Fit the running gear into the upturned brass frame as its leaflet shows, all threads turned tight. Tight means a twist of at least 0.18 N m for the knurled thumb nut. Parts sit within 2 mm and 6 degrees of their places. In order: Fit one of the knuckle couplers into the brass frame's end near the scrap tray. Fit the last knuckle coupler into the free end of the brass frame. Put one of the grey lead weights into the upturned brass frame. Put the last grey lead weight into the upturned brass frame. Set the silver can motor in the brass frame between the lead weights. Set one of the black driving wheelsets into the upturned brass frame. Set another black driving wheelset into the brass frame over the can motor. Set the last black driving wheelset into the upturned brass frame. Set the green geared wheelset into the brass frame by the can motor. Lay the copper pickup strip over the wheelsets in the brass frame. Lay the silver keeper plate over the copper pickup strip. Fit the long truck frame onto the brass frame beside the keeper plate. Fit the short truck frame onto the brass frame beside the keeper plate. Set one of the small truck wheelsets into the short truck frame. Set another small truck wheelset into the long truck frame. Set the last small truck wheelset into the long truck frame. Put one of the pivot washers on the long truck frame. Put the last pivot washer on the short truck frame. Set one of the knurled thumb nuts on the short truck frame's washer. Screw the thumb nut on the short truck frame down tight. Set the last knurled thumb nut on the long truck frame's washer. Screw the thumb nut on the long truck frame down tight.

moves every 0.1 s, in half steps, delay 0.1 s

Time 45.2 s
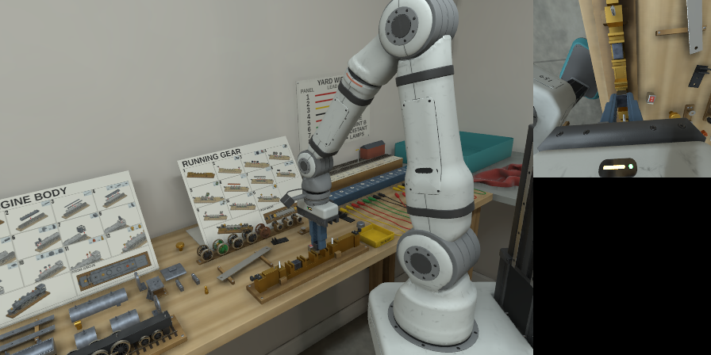C519 R523622453500600500447500585017e561494404

R500508500
R500506500
hold
hold
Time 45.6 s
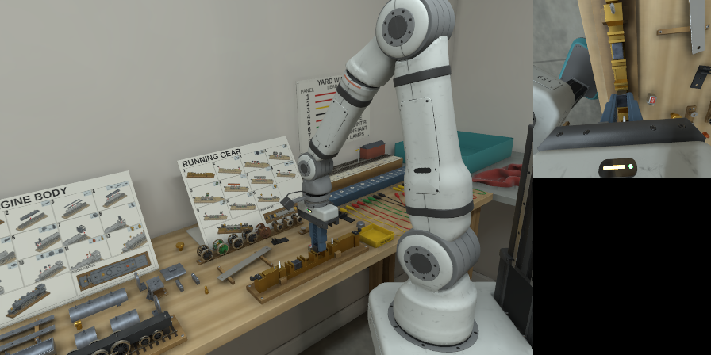C519 R523624453500600500447500585017e560494405

hold
R500508500
R500518500
R500520500
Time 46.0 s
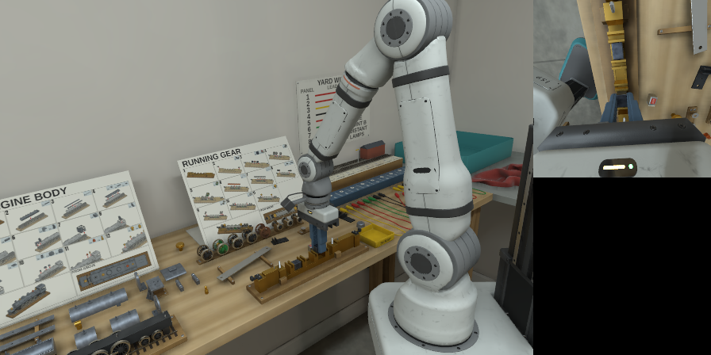C519 R523626452500600500447500585017e559495407

R498516501
R500512500
R500506500
R500502500
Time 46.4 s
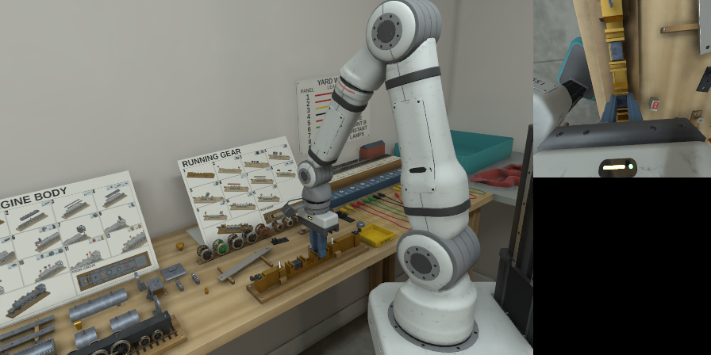C519 R523629453500600500447500585017e557495409

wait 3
R500500500
R500502500500500500510
R500502500500500500507
hold
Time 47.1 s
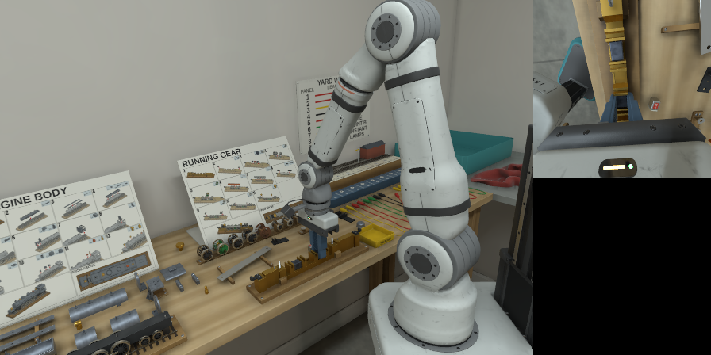C519 R523629453500600500447500585019e557495410

hold
hold
hold
R500490500
R500478500
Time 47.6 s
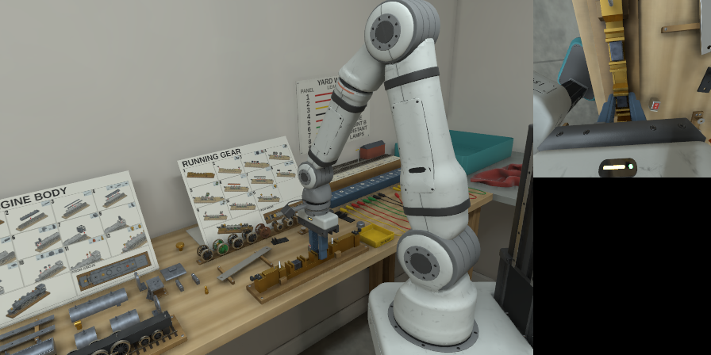C519 R523628453500600500447500585024e557495409

R500470500
R500470500500500500507
R499482503
R499494511500504500500
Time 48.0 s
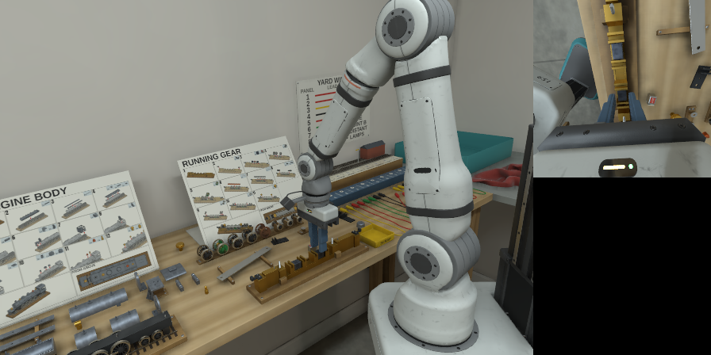C519 R523623453499600500447499585024e561494405

R497500535500512500500
R494500559500522500500
R492502572500526500500
R492506572500526500500
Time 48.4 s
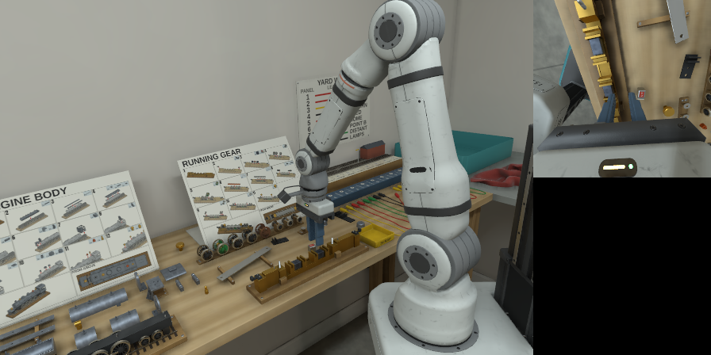C519 R521623464499600500459500591028e557496412

R493520551500520500500
R496532527502510499500
R499532509
R501524502
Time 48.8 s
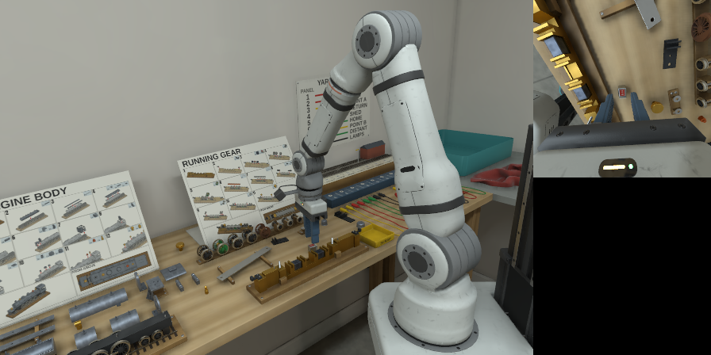C519 R520628471500600500468499595031e553499420

R502514499500500500500
hold
hold
hold
R500506500
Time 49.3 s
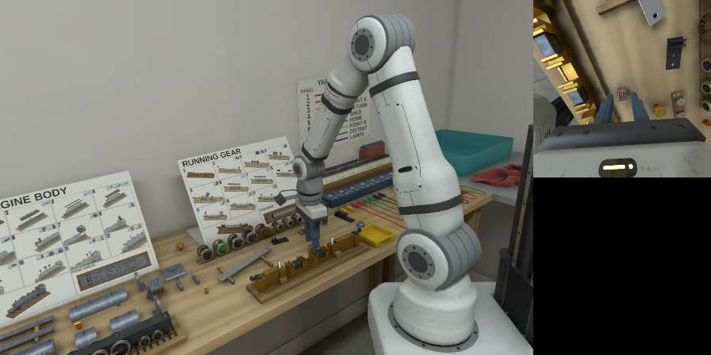C519 R521630471500600500468500595031e552499422

R500514500500502500500
R500518500
R500518500
R500514500
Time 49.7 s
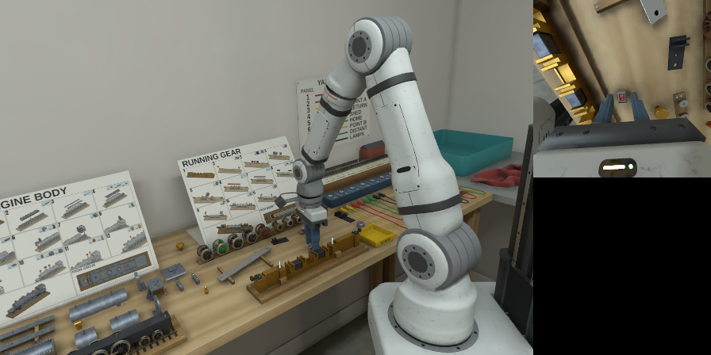C519 R521633471500600500469500595031e551501424

R500508500
hold
R500500500
R500500500500500500469
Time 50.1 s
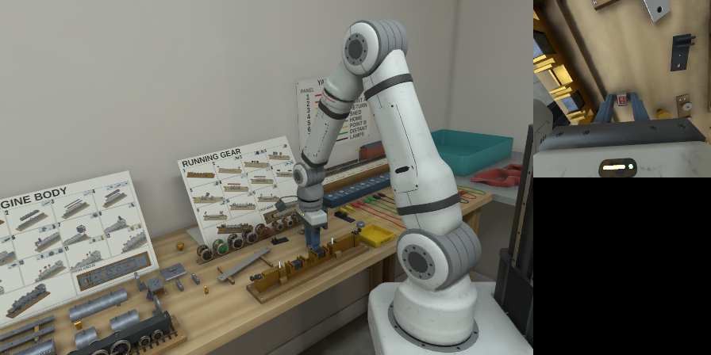C519 R521635471500600500469500595031e550501425

hold
hold
hold
hold
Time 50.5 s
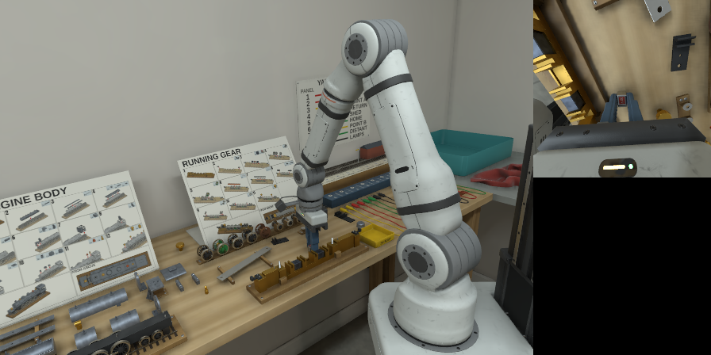C519 R521635471500600500469500595016e550501425

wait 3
R500486500
R499472498
R497456490500498500500
R493448479500494500500
